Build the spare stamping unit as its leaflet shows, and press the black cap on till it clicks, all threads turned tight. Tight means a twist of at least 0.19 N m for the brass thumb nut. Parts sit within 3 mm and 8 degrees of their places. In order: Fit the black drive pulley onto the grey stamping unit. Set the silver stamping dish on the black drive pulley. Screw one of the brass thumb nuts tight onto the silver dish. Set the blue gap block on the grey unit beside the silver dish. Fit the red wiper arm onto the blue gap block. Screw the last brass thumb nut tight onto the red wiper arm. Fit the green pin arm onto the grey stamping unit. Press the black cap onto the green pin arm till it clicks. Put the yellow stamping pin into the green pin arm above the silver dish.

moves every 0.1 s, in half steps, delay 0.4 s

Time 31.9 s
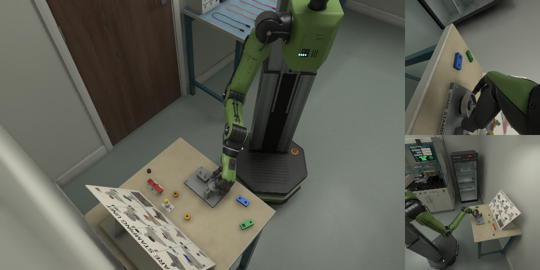C553 R501759383440578484526500403040t515509624i515584625m506543574r490540566e524740483

R454416492500518502500t500509500i500495500
R437430488500520502500t500502500i500497500
R423480487500520502500t500502500
R414530486500518502500i500496500
R415566488500514502500t501507499i501491499m500500498r500500498
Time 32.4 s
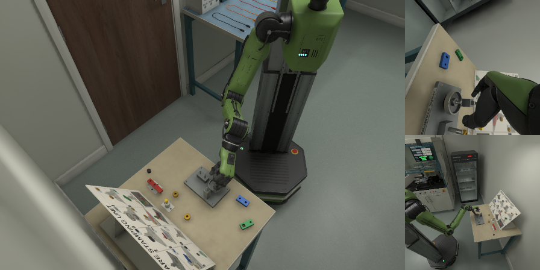C553 R498746382439578488520500402027t515517625i515575625m506543574r490540566e520736478

R419574489498510502500t500503500i500497500m500501500r500499500
R423574491498508502500t500499500i499502500m500500501r500500501
R425564490498506502500t500497500r500500501
R440546492498504502500t500498500
R459530495500504502500i500501500
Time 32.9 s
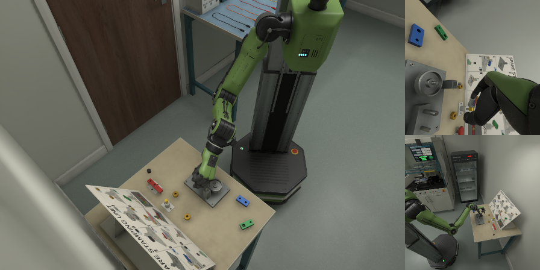C553 R479745380437578498504501400019t515522624i516570625m506543574r490540566e511730473

R479514497
hold
hold
hold
hold
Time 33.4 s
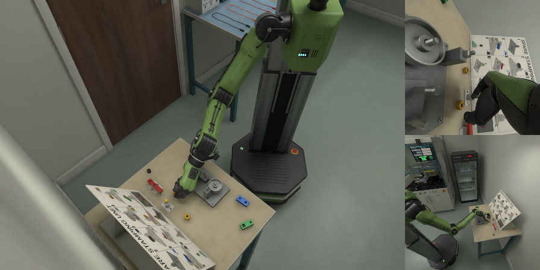C553 R462759378436577502498501400021t515522624i515572625m506543575r490540566e508727472

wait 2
R500516500498498500500
R500534500498496500500t500504500i500496500
R500540500500496500500t500505500i500495500
R500532500500496500500t500505500i500495500
R502518500t500504500i500495500
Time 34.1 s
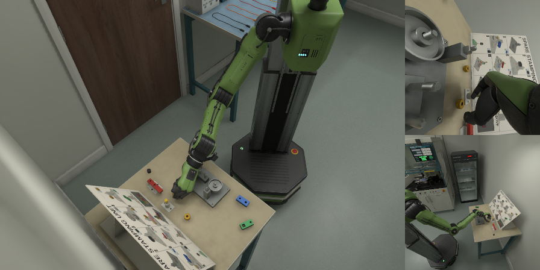C553 R461760377436577501498500400021t515522624i515572625m506543575r490540566e508727471

R502508500t500504500i500495500
Rt500504500i500495500
Rt500499500i500494500
Rt500504499i500495499m500500499
Rt501511497i502489496m500500497r500500498
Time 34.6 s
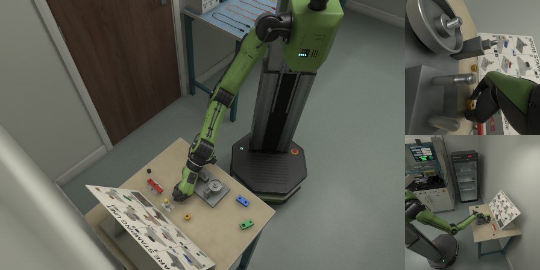C553 R461767377436577499501500400012t515527624i515566626m506543575r490540566e509728472

Rt502520494i503484494r500500497
Rt502520494i503484494m500500497r500500497
R500496500t502520494i503484494m500500497r500500497
R504480501m500500497r500500497
R508456501500502500500i502483494m500500497
R521432503500502500500m500500497r500500497
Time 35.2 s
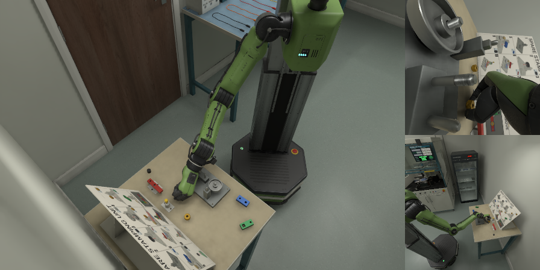C553 R461767377436577499501500400009t515528624i516561625m506543572r490540564e509728472

R533416505500502500500
R548414508500500502500m500500497r500501497
R560418508500496502500
R575434512500490502500m500500497r500501498
R587452514500484502500
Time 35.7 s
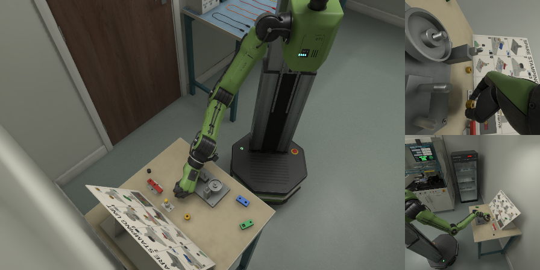C553 R463759377436577500500500400008t515529624i516562625m506543568r490540560e508728473

R596480516502478502500
R596504516500474502500m500501499r500501499
R584534514500474502500
R567550511500476502500
R546550508500484500500
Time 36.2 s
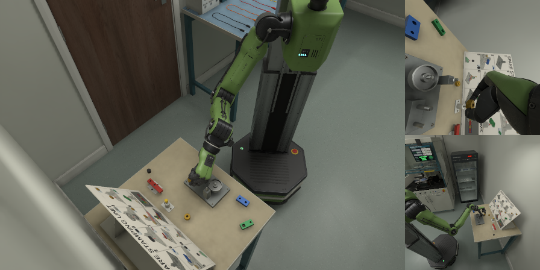C553 R477742380435576496505500400008t515529624i515562625m507544564r490541557e511730473

R529538505500490500500
R514520502
R506506499500498500500
hold
hold
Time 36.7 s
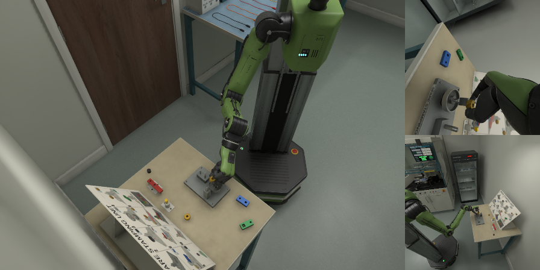C553 R499748383436575482527500404009t515529624i515562625m507544563r490542556e521738481

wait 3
R500510500502500500500
R502518500
R502522502502498500500
R500520502
R500514500
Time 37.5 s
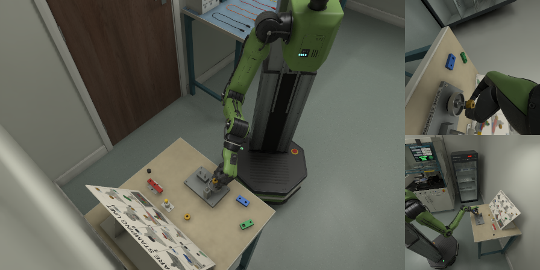C553 R501750383436575481529500404009t515529624i515562625m507544563r490542556e522739482

R500506500
hold
hold
Rt501510498i501491498
Rt501500500i500500501
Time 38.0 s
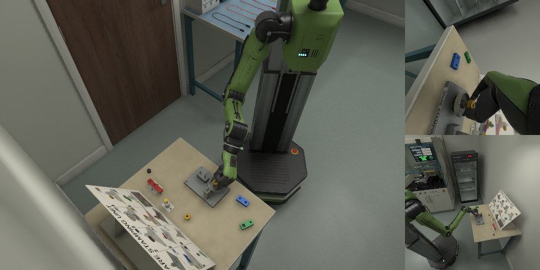C553 R501755383437575481530501405009t515529624i515562625m507544563r490542556e523739483

Rt500498500i500501500
Rt500497500i500502500
Ri500502499
hold
Rt500501500i500502500m500500502r500499502
Rt500501500m500498504r500499505
Rm500499507r500498506
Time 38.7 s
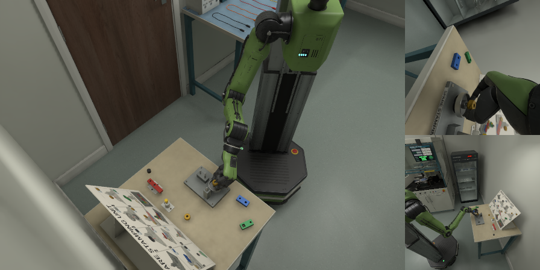C553 R501755383437575481530501405013t515526624i515564626m507544563r490542556e523739483

Rm500500504r500498506
Rm500500503r500499505
Rm500500502r500500503
hold
R493496497501510492500m500500502
R481492495503528479500m500500502
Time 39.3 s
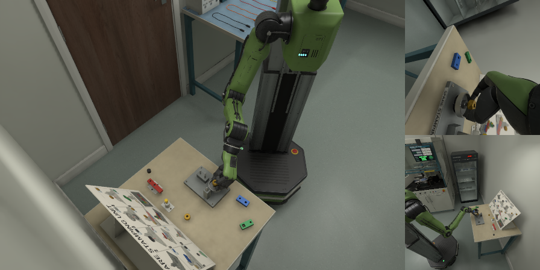C553 R501755383437575481530501405013t515527624i515567626m507543569r490540563e523739484

R478492488504532475500
R486496476m499500502r500500501
R511498480501500496500
R542498495500488500500m500501502
R548498520498488500500t502503500m500501501
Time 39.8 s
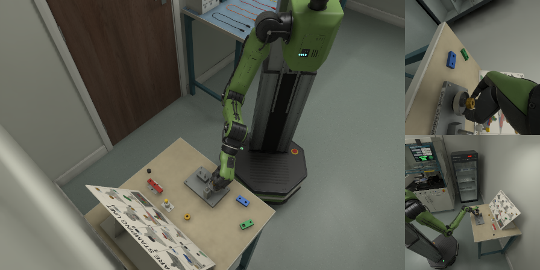C553 R499754383442581489519500402013t515527624i515567626m507543572r490540565e522738481

R527496542498498500500t505508499
R491498540500508500500t505508499
R454502516500514500500t501502500
R449502484500512500500
R469504459502504502500t499499500
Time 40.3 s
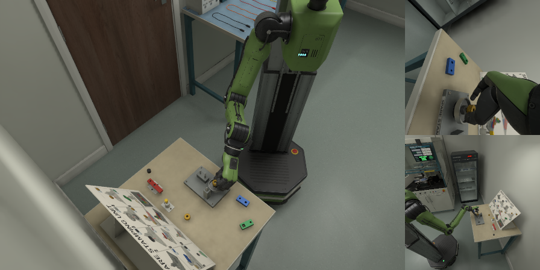C553 R504754383445583489520500402016t514523625i515567626m506543574r490540566e525738478

R509500460500492500500i500495499
R548498484500484500500i500499500
R552498518
R526496544498498500500t504508499
R489498540500508500500t503507499
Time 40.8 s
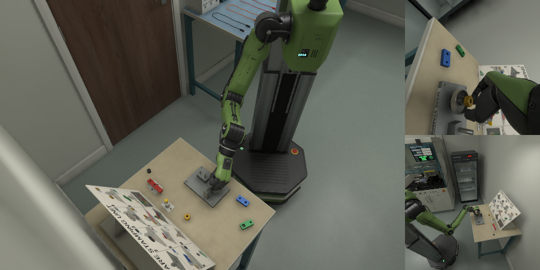C553 R497755381445583493514500401013t515527625i515567626m506544574r490540566e521737478

R454502516500514500500t501502500
R450500482500512500500
R469502459502504500500t499499500i499492498
R510500462500492500500
R548498484500484500500i500499499
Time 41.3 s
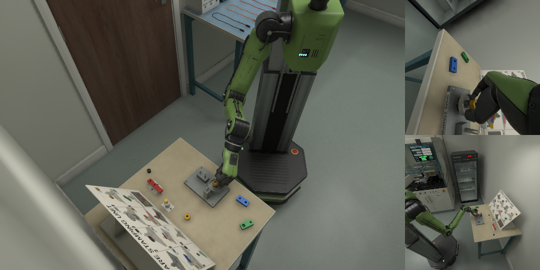C553 R503754386445583491516500401015t515527624i516571626m506544574r490540566e524739482

R551498516i500501500
R525496542498498500500t505508499
R489500540500506500500t504508499
R454502516500514500500t501502500
R449500484500512500500
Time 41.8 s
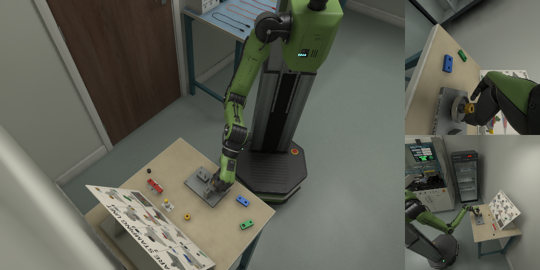C553 R502755381445583490519501402021t511519625i515566625m506544574r490540566e524738476

R469502459502504500500i499493499
R509502460500494500500
R548498484500486500500
R552498518500488500500
R527496542498496500500
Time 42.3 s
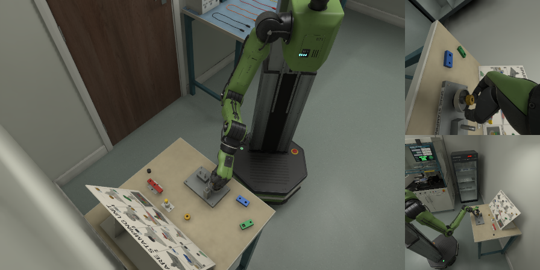C553 R497755384444583493513500401014t515527624i515569625m506544574r490540566e521738480

R488498538498506500500t503507499
R452502516500514500500t501502500
R449502484502514500500
R471504460502504500500t500499500
R512500462500492500500
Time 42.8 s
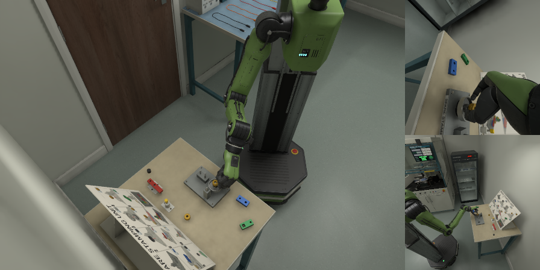C553 R504754384445583489519500402015t514525625i515567625m506544574r490540566e525739480

R548496484500486500500i500499500
R549496516500488500500
R525496542498498500500t504508499
R489500540500506500500t502508499
R454502516500514500500t500502500
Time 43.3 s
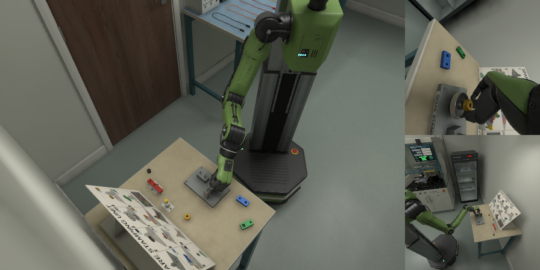C553 R499755380445583491516501401018t513522625i515567625m506544574r490540566e522737476

R451500484500512500500
R471502458502504500500i500492499
R509500460500494500500t500499500
R548498484500486500500i500499500
R552498518498488500500
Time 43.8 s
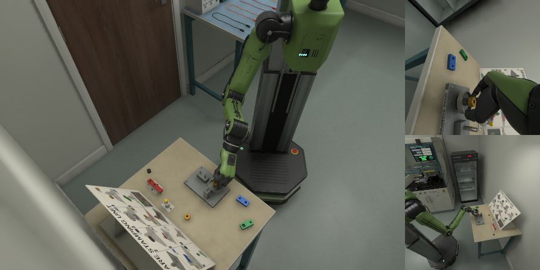C553 R500754385445583492514500401016t515528624i515573626m506544574r490540566e522738482

R525496542498496500500t505508499
R489498540500508500500t503508499
R454502516502514500500t501502500
R451502484500512500500
R469504459500504500500t499499500
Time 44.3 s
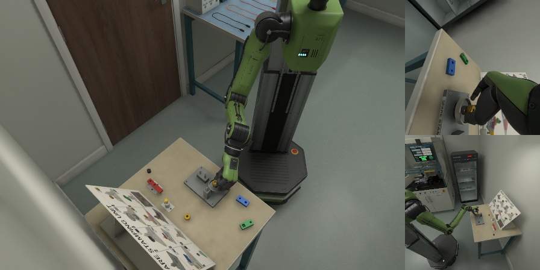C553 R504755383445583489520500402017t514524625i515567625m506544574r490540566e525739478

R509500460500494500500i500495499
R548498484500486500500i500498500
R552498518500488500500i500499500
R526496544500496500500t505508499
R489498540500506500500t504508499
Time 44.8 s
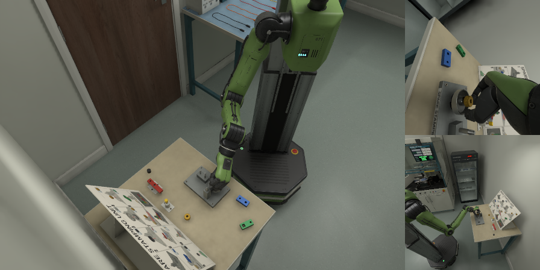C553 R497755381445583492514500401014t515527624i515568625m506544574r490540566e521737478

R454502516500514500500t501502500
R448502491500514500500
R466504477t499499500
R490500479500500500500i500494499
Ri500498500
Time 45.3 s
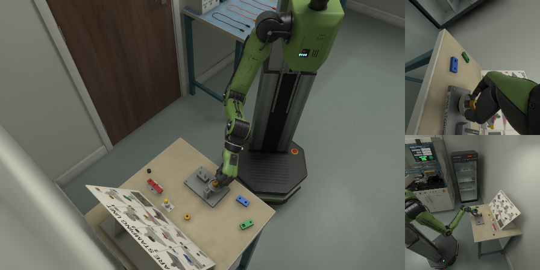C553 R503755386445583490517500401014t516528624i516570626m506544574r490540566e524739482

Ri499500500
R500500500i500501500
hold
hold
R504500487500498500500
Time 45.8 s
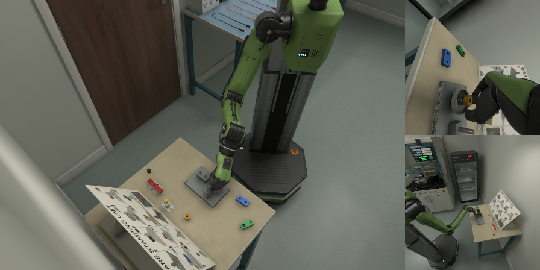C553 R497755383444583493513500401013t515527624i515566625m506544574r490540566e521737478

R510500476500496500500
R532500484500490500500
R552500505500486500500
R540498534500492500500t504506500
R512496545500502500500t506510499
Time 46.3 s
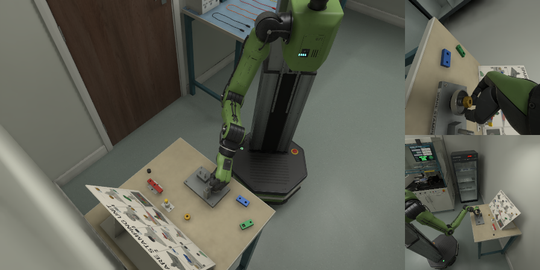C553 R497755381445583492514500401013t515527624i515567625m506544574r490540566e521737478

R470500529500512500500t502505500
R445502501500516498500t500501500
R457502471t499499500
R490502455502498500500i499492499
R533498470500488500500i500497500
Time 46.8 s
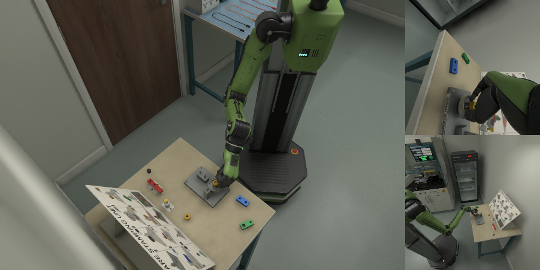C553 R504755385445583489519500402014t515526624i515567625m506544574r490540566e524739481

R555498499500484500500i500499500
R540498532498492500500
R508496545498502500500t505509499
R468500530500512500500
R447502501500516500500t501501500
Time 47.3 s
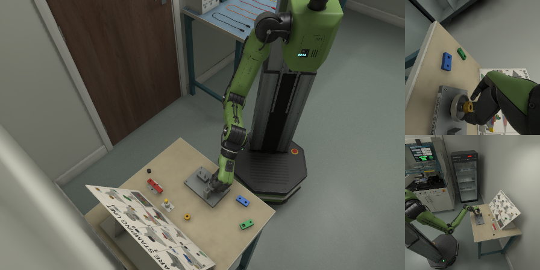C553 R499755380445583492516501401019t512521625i515567625m506544574r490540566e523737476

R459502470502508500500
R488502455502498500500t499499500i499493499
R532498470500488500500
R555498499500486500500i500499500
R540498532t503506500
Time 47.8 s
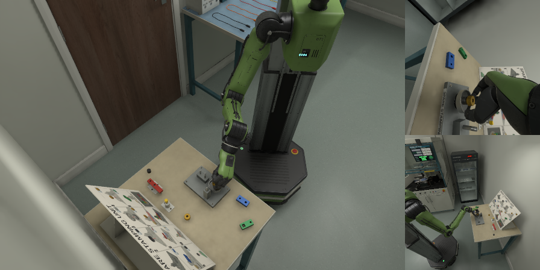C553 R500755385445583492514499401016t516527624i515573626m506544574r490540566e521738481

R508496547498502500500t504510499
R469502532500512500500t502505500
R447502501500516500500t501501500
R456504469502508500500t500499500
R488504455502498500500i500492499
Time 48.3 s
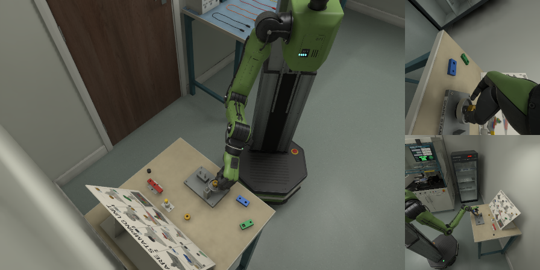C553 R504755384445583489520500402015t514525625i515567626m506544574r490540566e526739479

R532498470500488500500i500497499
R555496499500486500500i500499500
R540496532i500501500
R508496545498502500500t504509499
R468502530500512500500
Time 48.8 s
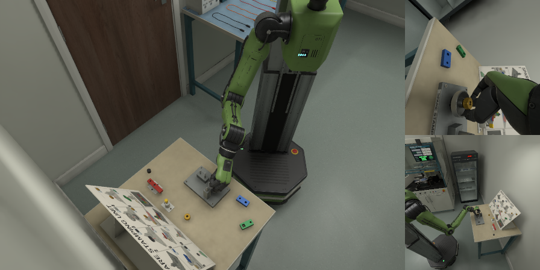C553 R497756381445583493514500401013t515527624i515567626m506544574r490540566e522737477

R447502501500516500500t500501500
R459502470502508500500i499496499
R488504455500498500500i499492499
R532498470500488500500i500497500
R555498499500486500500i500499500
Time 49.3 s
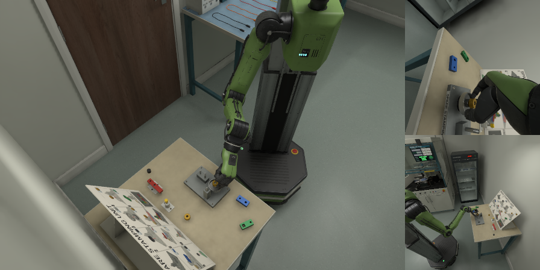C553 R501755386445583491515500401016t515527624i516573626m506544574r490540566e523739482

R542496531
R508496547498502500500t505509499
R468500530500512500500t502504499i500501500
R447502501502516500500
R454502481t499499500
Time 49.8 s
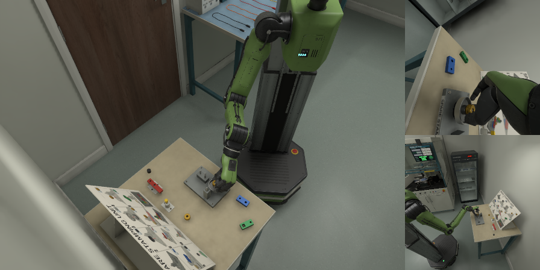C553 R502756381445583490519501402021t511519625i515566626m506544574r490540566e525738477

R478502477500502500500i499492499
R497498484
Ri500499500
R502500500
hold
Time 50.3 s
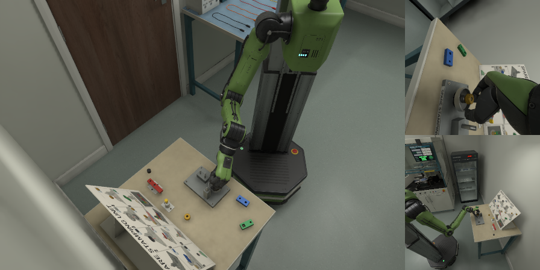C553 R497756384445583494512501401014t515527624i515569626m506544574r490540566e521737480

hold
hold
R504500487500498500500
R510500478500496500500
R532498486500490500500
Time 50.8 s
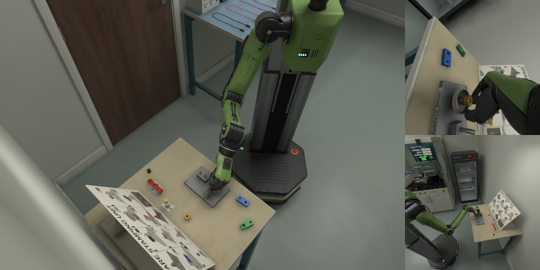C553 R497755383445583493513500401014t515526624i515567625m506544574r490540566e521737479

R552498505500486500500
R540498532500492500500t504506500
R512496547500502500500t507510499
R470500529500512500500t503505499
R445502501500516500500t501501500
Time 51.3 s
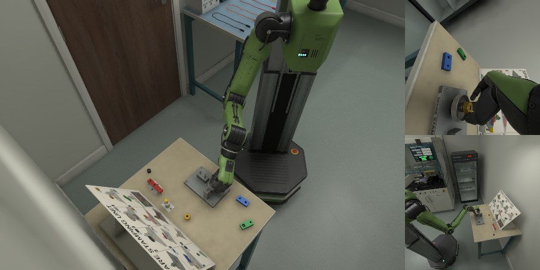C553 R499756380445583491516500401018t511522625i515567625m506544574r490540566e523737476

R454502469502508500500t499499500
R486504456502498500500i499493499
R532498470500488500500
R555496499500486500500i500499500
R540496532
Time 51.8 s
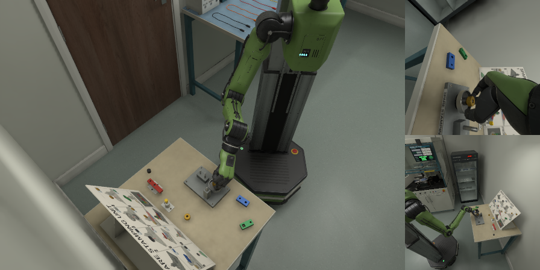C553 R498755385444583493513500401015t516528624i515571626m506544574r490540566e522738481

R510496547498502500500t506509499
R468500530500512500500
R447502501500516500500t501501500
R456502469502510500500
R486504456502498500500t499499500
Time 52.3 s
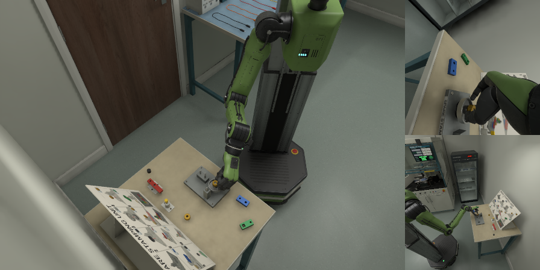C553 R504755383445583489520500402017t513523625i515567626m506544574r490540566e525739479

R530498471500488500500
R555498501500486500500
R540496532498492500500t503505500
R510496545498502500500t506509500
R468500530500512500500t502504500
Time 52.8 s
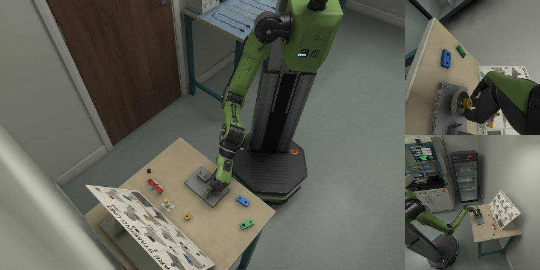C553 R498756380445583492515501401016t515525625i515567626m506544574r490540566e522737477

R447502501500516500500t500501500
R457502471502508502500
R486504456502498500500i499493499
R530498471500490500500
R555498499500486500500i500499500
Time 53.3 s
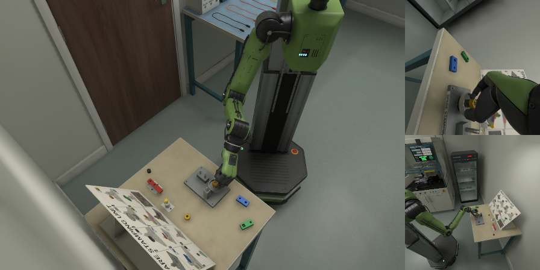C553 R502755386445583491516499401016t516527625i516573626m506544574r490540566e523739482

R542498531498492500500
R512496547498502500500t506509499
R469500532500512500500
R446502503500516500500t501501500
R452502482t500499500i499498499
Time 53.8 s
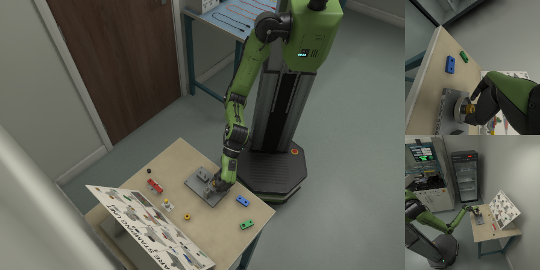C553 R504756381445583489520500402020t512520625i515567626m506544574r490540566e525738477

R476502478502504500500t499499500i499493498
R504490485500498500500
R519480495500496500500
R521480503i500500501
R515484504500498500500
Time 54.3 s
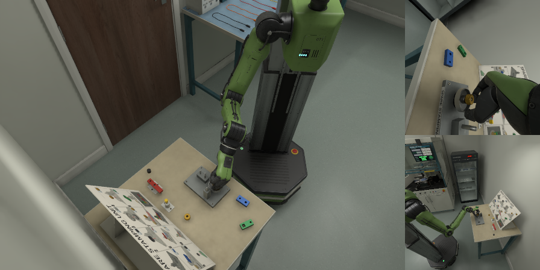C553 R498755384444583493513500401014t516527625i515569626m506544574r490540566e521737481

R507492503500498500500
hold
hold
hold
hold
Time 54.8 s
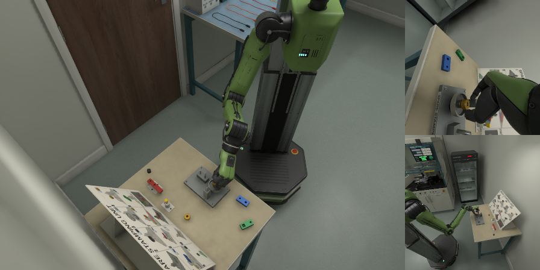C553 R500751383445583492515500401014t515527624i515567626m506544574r490540566e522737478

R500500500
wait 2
Rt500499500i500502500m500500501
Rt500491502i500512502m499501511
Rt500477502i501524501m499513534
Rt500467500i504532499m498543548
Rt500470497i504525497m500557538
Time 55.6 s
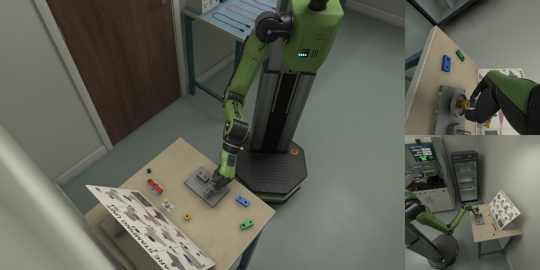C553 R501751383445583492515500401013t515527624i515567626m506544574r490540566e523737478

Ri507515497m501543517
Ri505506498m502526502
Rm501511499
hold
Rm500503500
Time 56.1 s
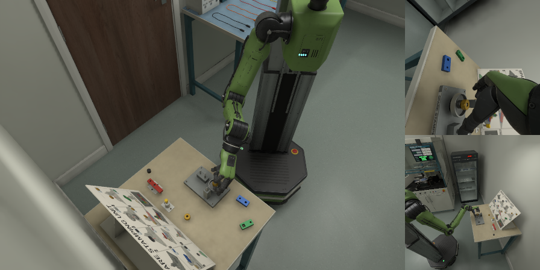C553 R501751383445583492515500401079t515495625i519600626m505579623r490540566e523737478

Rt500508501i500499500m500496500
Rt500516501i500491500m500487500
R500502500498502498500t500515501m500488500
R500502500497504496500t500513500i501494499m500488500
R500504500497504496500t500513500i501493499m500488500
R500502500499504496500t500514500i500490499m500488500
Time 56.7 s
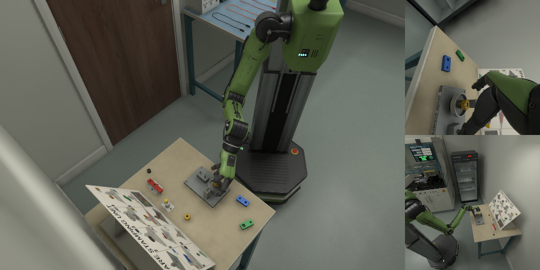C553 R501751383445583492515500401096t515488623i523602626m506606625r490540566e523737478

R500504500499504496500t500514500i500490500m500488500
R500502500497504496500t500510500i500488500m500488500
R500504500t500509500i500488500m500488500
R500502500498502498500t500503500i500488500m500490500
R500502500497504496500t500502500i500495500m500495500
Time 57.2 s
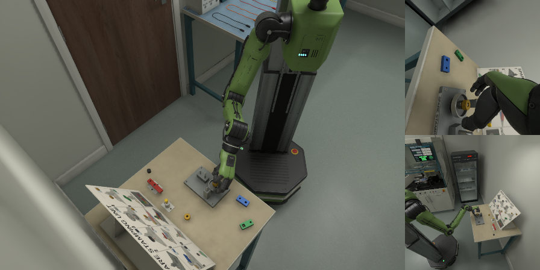C553 R501752383447584492512498401058t515513624i524587625m506585625r490540566e522738478

R500502500497504496500t500502500i500495500m500497500
R500502500497502496500t501508498i500496499m500496499
R500502500497502496500t500501500i500497500m500499500
R500502500497502496500t501508498i499496499m500496499r500500499
R500502500497502496500t500498501i500500501m500501501r500500501
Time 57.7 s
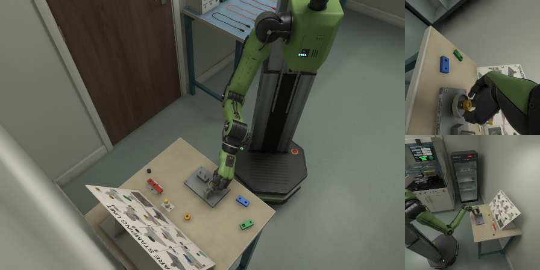C553 R501753383449586492509496401030t515524624i524570626m506569625r490540566e522738479

R500504500497502496500i500501500
Rt500497501r500500501
R500502500500502498500m500501500
R500502500498502498500
R500502500497502496500
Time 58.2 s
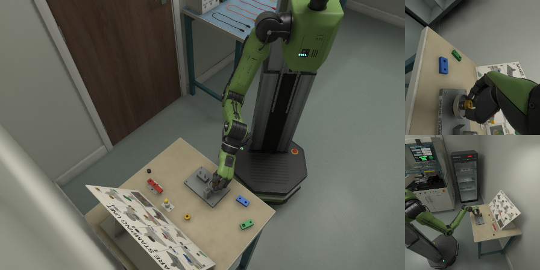C553 R501754383451587491507494400021t515529623i523566625m506565625r490540565e522738480

R500502500497504496500
R500502500
R500502500500502498500
R500502502498502498500
R500502500498502498500
